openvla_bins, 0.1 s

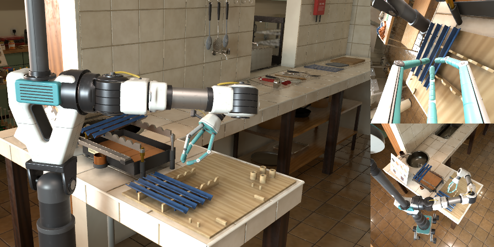R 1 136 1580, -57 80 -22, 50 54 67, 17, tips 0 -15 200, 13 8 200, -13 7 199. Base. Camera 743, 2 -95 -31

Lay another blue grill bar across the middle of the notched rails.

128 138 131 127 125 127 24 128 128 128 128 128 128 128 128 128 128 128 128
